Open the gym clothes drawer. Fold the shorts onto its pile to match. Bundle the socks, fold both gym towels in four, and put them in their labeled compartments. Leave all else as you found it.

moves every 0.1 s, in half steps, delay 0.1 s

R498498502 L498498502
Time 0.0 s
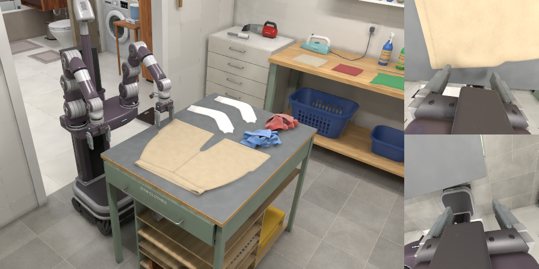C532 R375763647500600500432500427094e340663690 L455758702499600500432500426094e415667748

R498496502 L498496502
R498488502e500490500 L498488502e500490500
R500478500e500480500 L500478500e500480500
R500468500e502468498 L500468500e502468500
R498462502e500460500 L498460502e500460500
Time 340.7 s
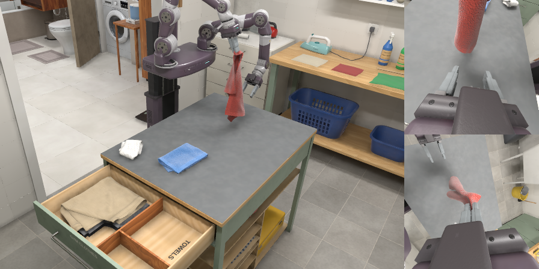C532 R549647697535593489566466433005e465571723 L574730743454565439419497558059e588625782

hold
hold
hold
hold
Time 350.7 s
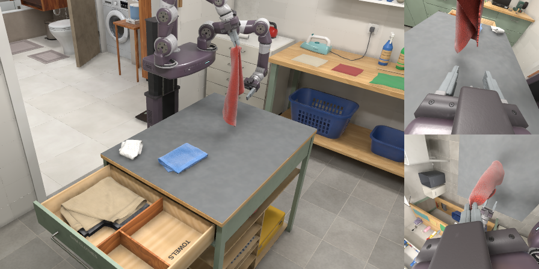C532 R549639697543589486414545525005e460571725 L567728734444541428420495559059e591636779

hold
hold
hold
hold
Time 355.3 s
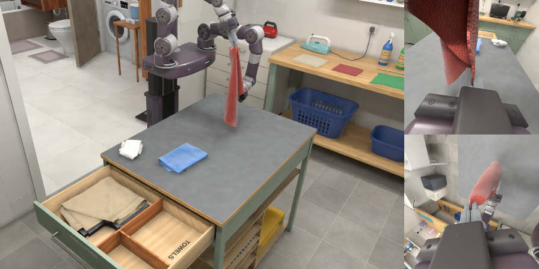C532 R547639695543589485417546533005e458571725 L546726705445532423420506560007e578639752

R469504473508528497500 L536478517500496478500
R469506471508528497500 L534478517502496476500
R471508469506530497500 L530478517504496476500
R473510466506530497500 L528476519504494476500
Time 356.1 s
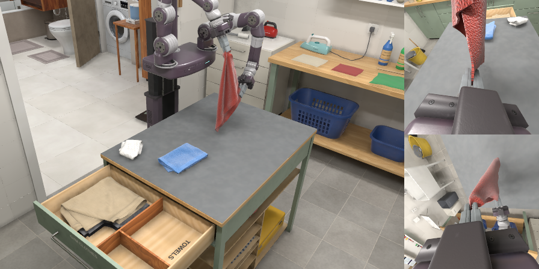C532 R535643681540589478441544568005e454571727 L560717713465551421422530554007e577619762

R478520460504528496500 L520472516508490477500
R480520462506528495500 L519470514508490477500
R480520462506528495500 L519470510508492477500
R480522464503528494500 L517468506508490477500
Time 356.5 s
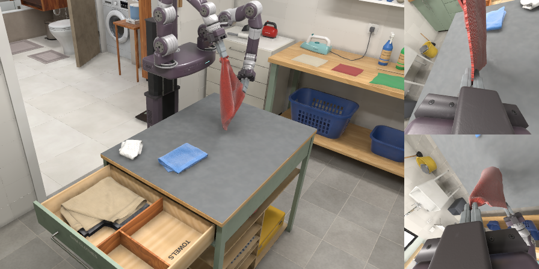C532 R531647672539588474457542580005e456571725 L565711716480560422424540551007e572608765

R482524463503530492500 L516466504508488479500
R484526463505528491500 L518464504508486479500
R485528465505528491500 L520462502510486479500
R487532465505528491500 L520462500510486479500
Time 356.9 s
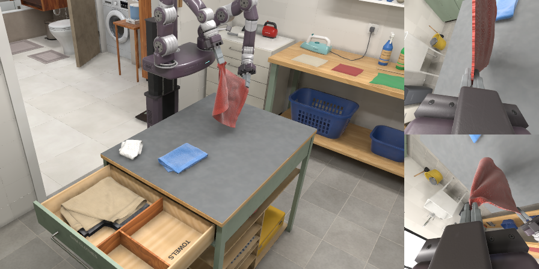C532 R528653664537588470477540588005e459571723 L569705717496566425427549548007e564598767

R489532465503528492500e513500487 L520462500510488481500e443460513
R493534467503528494500e527504471 L520460498510488481500e441464516
R495534468505528491500 L520460496510486481500e445466513
R499538468505526489500 L520460494510486481500e451468509
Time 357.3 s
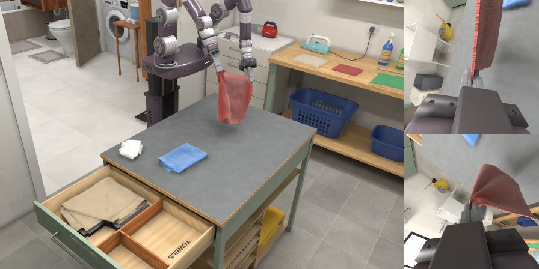C532 R526660657536587466498538593005e464572718 L574697717512571431430555545007e553589769

R501542468505526489500 L519462492511488485500e457474508
R503542470505526489500 L521462488511488487500e459476508
R507544471507526489500 L523462484511486487500
R511548469507526487500 L524460482511486487500
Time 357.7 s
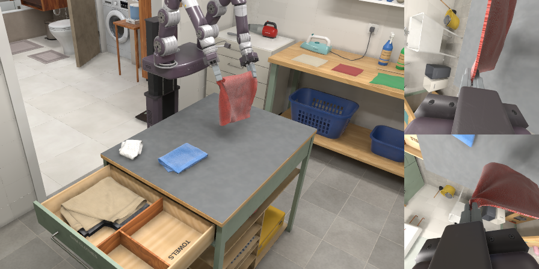C532 R527669650535586463518533593005e471574710 L578689715526574439432560543007e543583771

R511548471505526487500 L522462482511486487500
R510540477503520490500 L519470484509490489500
R509528485501514494500 L511478489505494493500
R503514494502508496500 L506486495504496498500
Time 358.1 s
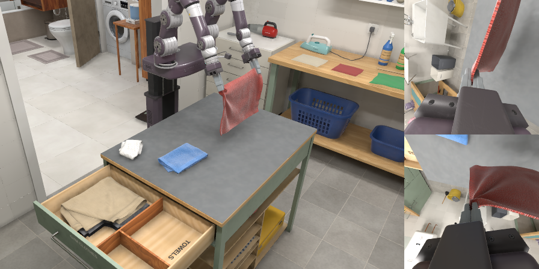C532 R529679643535585461536526590005e478578701 L583682711538576448434562542007e537580772

hold
hold
L498498504498500498500
hold
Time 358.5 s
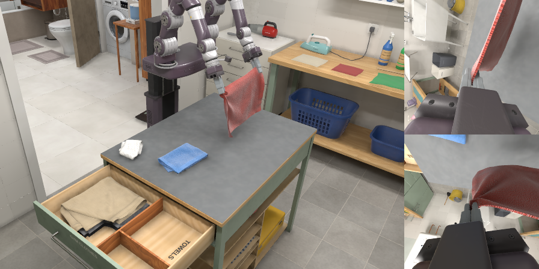C532 R530681642535585461540524588005e480579700 L584681710539577450434562542007e536580772

hold
hold
L500498502
hold
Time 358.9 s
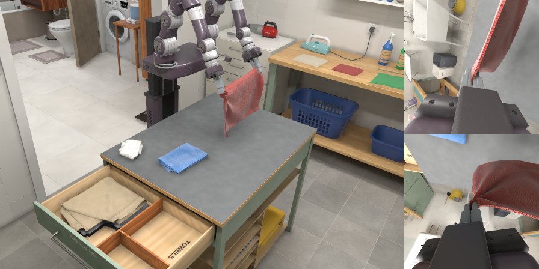C532 R530681642535585461540525588005e480579700 L584681710540576449434562542007e536580772

L498498502500500500500
L498498502
hold
hold
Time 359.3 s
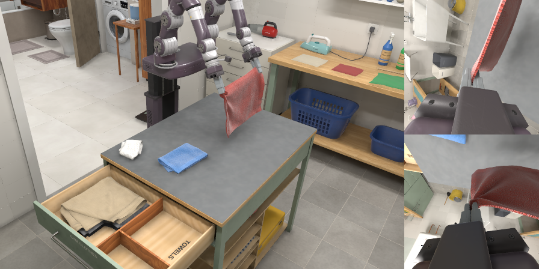C532 R530681642535585461540525588005e479579700 L584681710540577449434562542007e536580772

hold
hold
hold
hold
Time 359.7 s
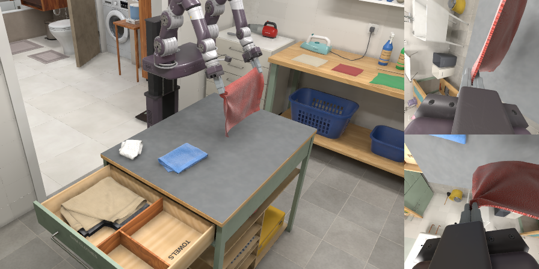C532 R530681642535585461540525588005e479579700 L584681710540577449434562542007e536580772

hold
hold
hold
hold
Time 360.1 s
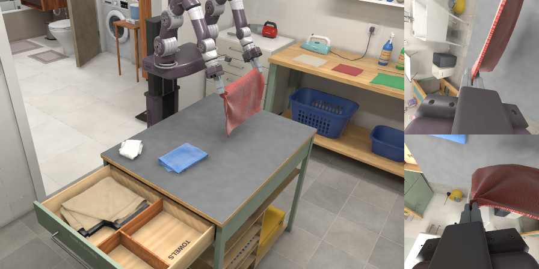C532 R530681642535585461540525588005e479579700 L584681710540577449434562542007e536580772

hold
hold
hold
hold
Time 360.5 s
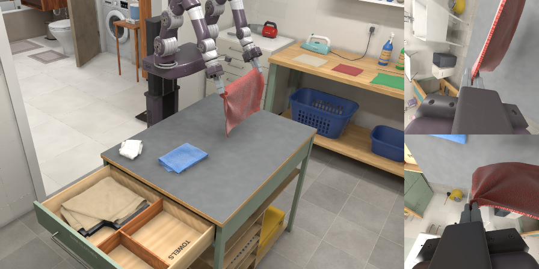C532 R530681642535585461540525588005e479579700 L584681710540577449434562542007e536580772

hold
hold
hold
hold
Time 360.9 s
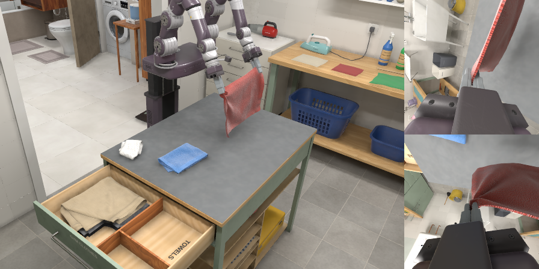C532 R530681642535585461540525588005e479579700 L584681710540577449434562542007e536580772

hold
hold
hold
hold
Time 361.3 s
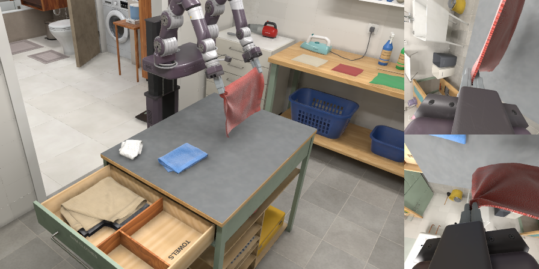C532 R530681642535585461540525588005e479579700 L584681710540577449434562542007e536580772

hold
hold
hold
hold
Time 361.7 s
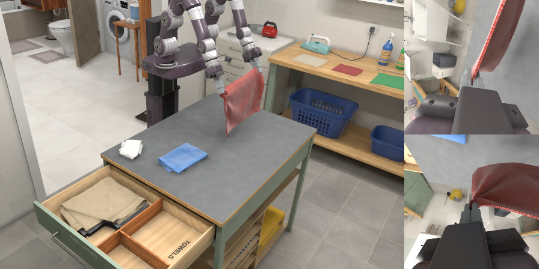C532 R530681642535585461540525588005e479579700 L584681710540577449434562542007e536580772

hold
R500500500 L502498500
R511506491498500498500 L511502493500500500500
R522514480496500496500 L524506482
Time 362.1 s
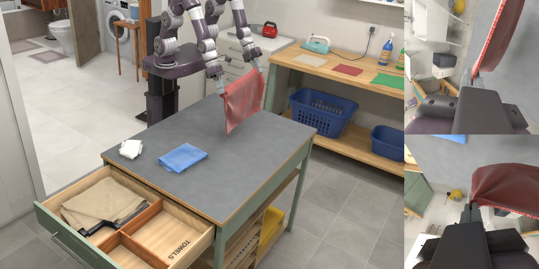C532 R531681642536585460540525588005e480579699 L584681710540577449434562542007e536580771

R533526471493500495500 L536512473502500500500
R537534468493500495500 L540518472504500500500
R532540475493498493500 L532522477
R523540484493498493500 L523524486502498500500
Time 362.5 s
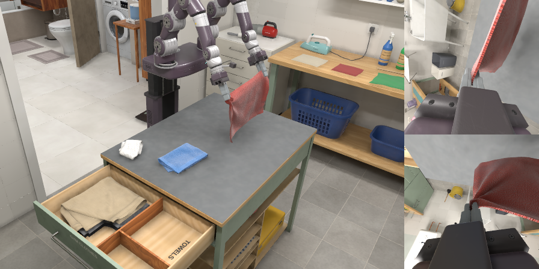C532 R538688636538582457540527588005e486584694 L592684704539578451433561543007e541584767

R508542495495500494500e520536478 L510526495502498502500e513510487
R496544502 L496530504502500502500
R485548511 L487536513502500502500
R479552516500500502500 L480540518502500504500
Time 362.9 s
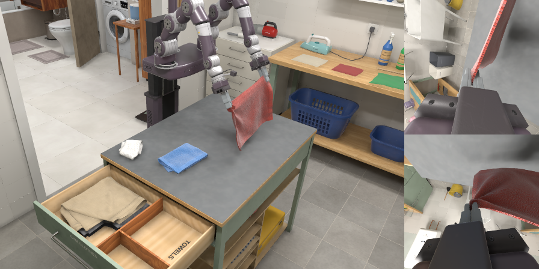C532 R540697635541580456541527587005e490591688 L593691703539579453432559544007e545588762

R474554521502502504500 L474544521504500504500
R470552523504502504500 L470546525504502504500
R462548528504502504500 L465546529502502504500
R457546534502502504500 L459546534503500506500
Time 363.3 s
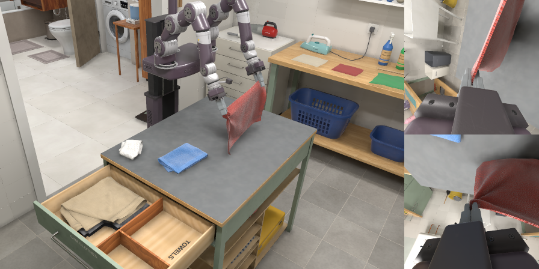C532 R534709639539582457541526587005e493597684 L588701707536581455431556546007e547591759

R453544539502504504500 L453546539503500506500
R451544539504504504500 L452548541503500506500
R451546537504504504500 L451550539503502506500
R453548537504502504500 L453552539505502506500
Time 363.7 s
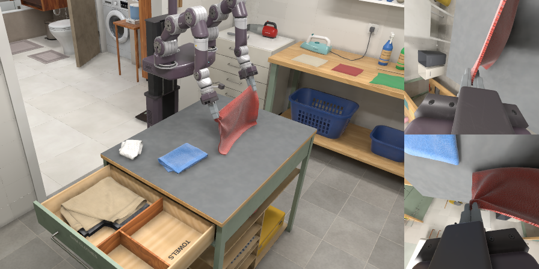C532 R525719646536584459542525587005e495601682 L579711714533583456429553547007e548595756

R457546534504502504500 L457552536505500506500
R457548536505504506500 L457552536505500506500
R457548534505504506500 L457554536505502506500
R459548534505504506500 L459554536505502508500
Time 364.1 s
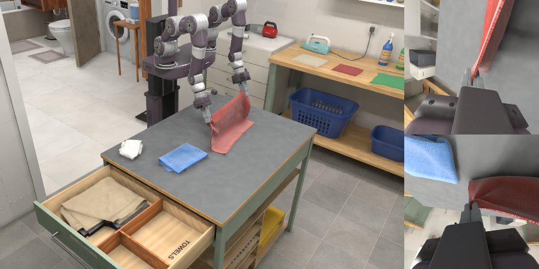C532 R516729653532586461543523587005e496609677 L570722721530586459428549549007e549602750

R459548532505504506500 L461556534505500508500
R461548532505504506500 L461556534505500508500
R463546532507504505500 L461552532505500506500
R463542530507504505500 L463550532505500506500
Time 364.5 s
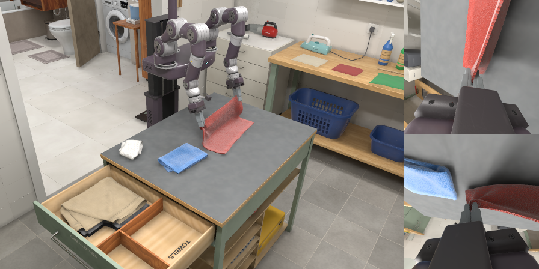C532 R507740660528589464545521587005e498619673 L562734728526589462426544551007e551613744

R463540530504504504500 L465550531505502506500
R464540527502504504500 L463552530505502506500
R467540529504504504500 L465550529505500506500
R466540527504504504500 L467550529503500506500
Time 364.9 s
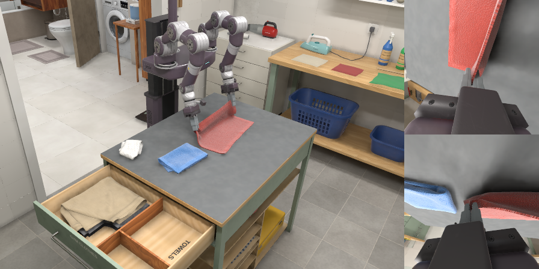C532 R500749665525591466547520586005e498629670 L554745734523591464424539552007e551625739

R468536527504504502500 L468544527503502506500
R470530525504504502500 L470540525503500506500
R472524523502504502500 L472534525502500504500
R474520521502504504500 L474528523502500504500
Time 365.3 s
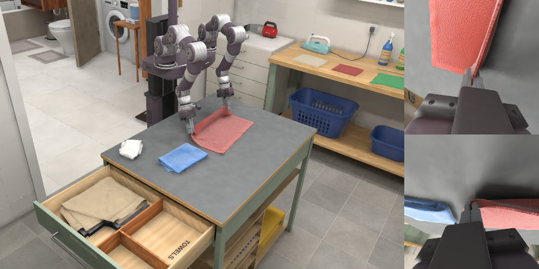C532 R494757670523592468549517586005e496639667 L548755739519592466423536553007e550637735

R478514518500504502500 L478522520
R480512518500504500500 L480518518
R482510518500504500500 L481516516500502502500
R483508516500504500500 L483512514
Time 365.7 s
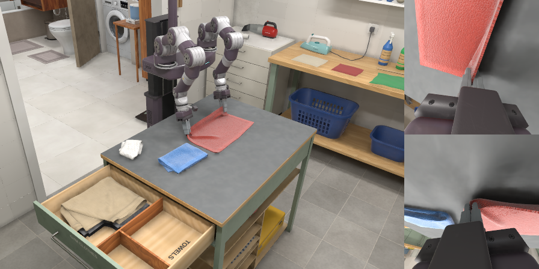C532 R489760674521593469551517584005e495645666 L543759743518593467423534554007e547644733

R487504511 L487508513500500504500
R491500509 L491502509
L496500504
hold
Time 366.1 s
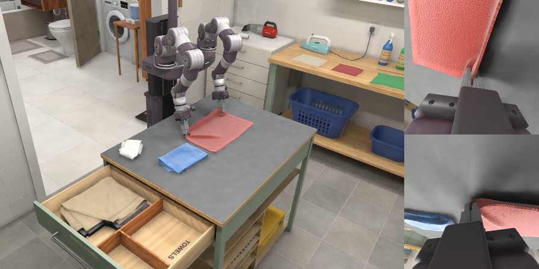C532 R487761676520593468552517584005e493648665 L541761744516593467422533554007e546648733

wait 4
L500500504
hold
L500498504
hold
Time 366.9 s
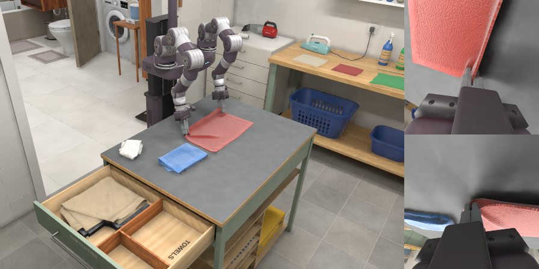C532 R487761676520593468552517584005e493648665 L541761744516593467422533554007e547648733

hold
R496500504504502504500 L495498509504502502500
R493498507511502507500 L489498515511504505500
R487498511515502511500 L484498520517504508500
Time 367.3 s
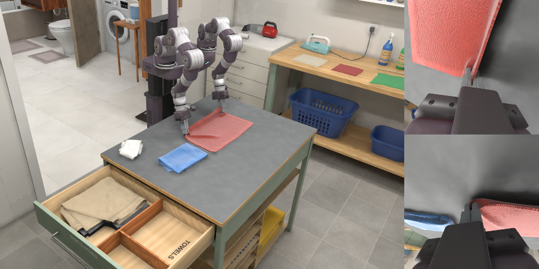C532 R487761676519593469552517584005e494647665 L541761745516593468423532554007e547647733

R485498513519502512500 L482498522521506510500
R485500513519504512500 L480500522521504510500
R485500513517504510500 L478502520519502508500
R489502511513502509500 L482502518515500507500
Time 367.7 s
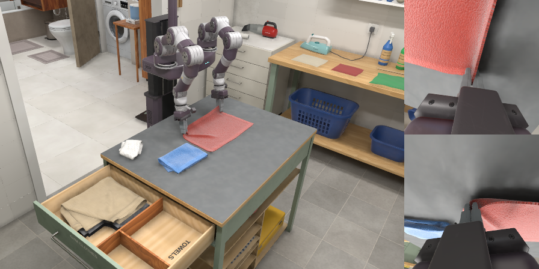C532 R484761678512597481553510584005e493642664 L538761749509598480423520560007e545643732

R491500509509502505500 L487500513509500505500
R494500505504500504500 L493500507504500504500
R498500502502500502500
R500500502
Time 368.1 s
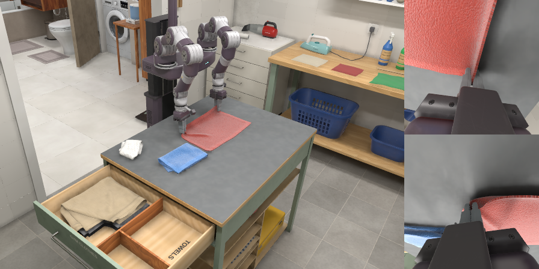C532 R482761680507599487553507584005e492641663 L535761751506599487422513562007e543642731

hold
hold
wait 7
R498498502500500500505 L500498504500500500510
R496498502 L498498504500500500504
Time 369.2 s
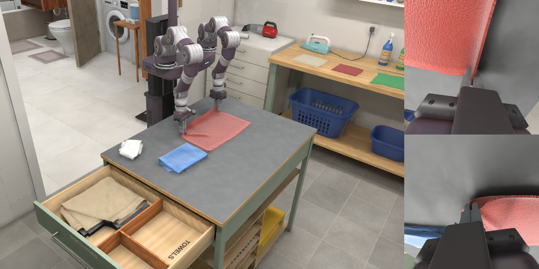C532 R482762679507599488553507584005e492641663 L535762751506599487422512562007e543642731

R494498503500500500516 L496498504500500500514
R490496501 L496496504
R486492501502498502508 L495492507502500502508
R482484506506498503500 L493484507506500503500
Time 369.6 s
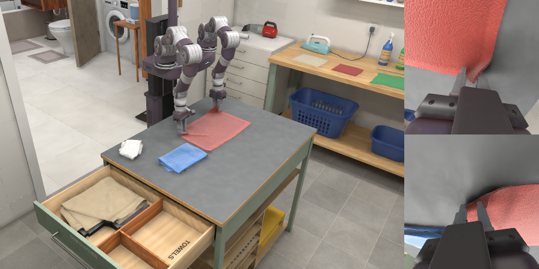C532 R481761679507599488553506584026e491641662 L534761752506599487422512562026e543642731

R480474506509496505507 L493476509510500503506
R484470505509492505500 L495470509510500503500
R490468505507486505500 L499470506508500503503
R500468502505476506500 L502468502506500503500
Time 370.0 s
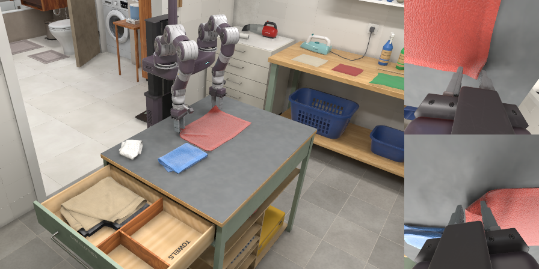C532 R478757680504600493550504586041e486635661 L533757753503600493422507562041e541636731

R508466499504468504505 L508468499504500504503
R512466497502464504500 L512466495504500502500
R514466495502464502503 L515466493504500502503
R517470492502464502500 L517470490
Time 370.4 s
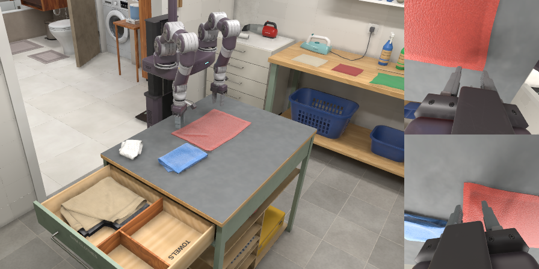C532 R479750679502600497531502595046e487626663 L534750752501600497422503562047e542627733

R519474490502464502503 L519474490502500502500
R519480490502464504500 L519482490
R519488490502464502500 L519488490502500500503
R517494488502464502500 L519494488502500500500
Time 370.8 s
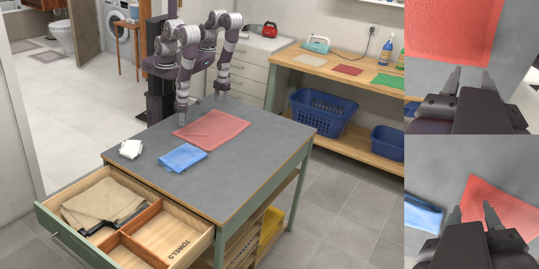C532 R482745677500600499505501600052e489619667 L538745750500600499422501562050e545619737

R517496486500464500500 L519496486
R517498486500464500500 L519498488
R519500486500464500500 L521500488
R521500486500464500500 L523500486
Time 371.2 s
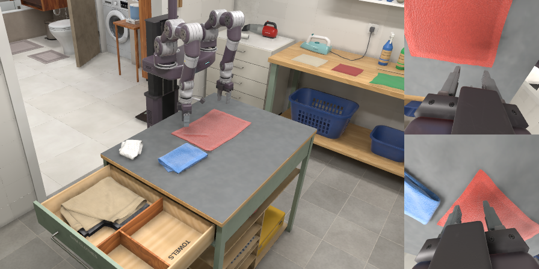C532 R486744674500600500479500598052e491617668 L542744747500600500422500562053e547618738

R523498486500464500503 L523500486500500500503
R523500484500464500500 L523500486
R521500484500464498500 L523500484
R523500484500464498500 L522500482
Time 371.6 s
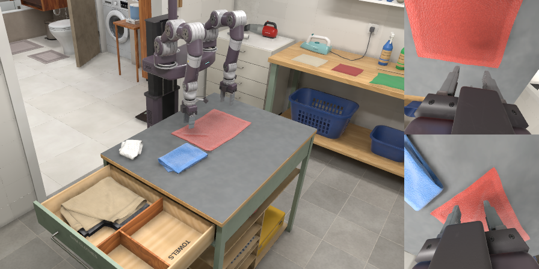C532 R491744671499600500454500589055e493617669 L547744743500600500422500562056e550617740

R525500484500464500500 L524500482
R526502481500464500500 L526502481
R524502482500466500500 L526502481
R521502484500472500500 L521502486
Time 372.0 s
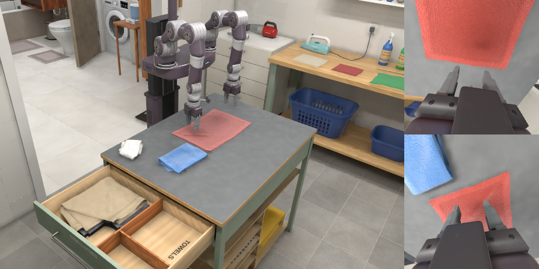C532 R496745667500600500432500573055e495618669 L552745739500600500422500562056e552617740

R513500491500480500500 L513502491
R506498495 L506500497
R502498500 L502498500
hold
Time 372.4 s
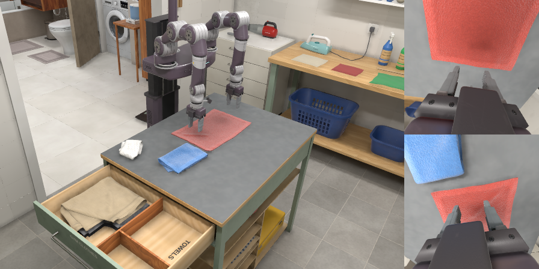C532 R500745664500600500421499562055e496618669 L556745737500600500422500562056e553618741

hold
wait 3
R500498504
hold
hold
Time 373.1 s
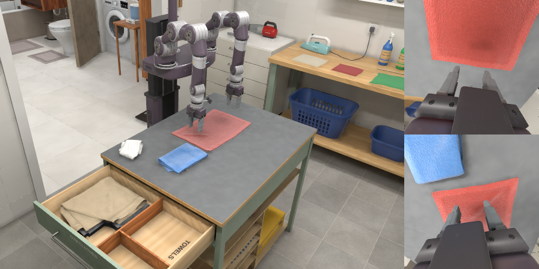C532 R500745664500600500422500562055e497618669 L556745736500600500422500562056e553618741

hold
R494516503 L494518503
R488536503498500500497 L490538501500500500497
R484554503 L488554501
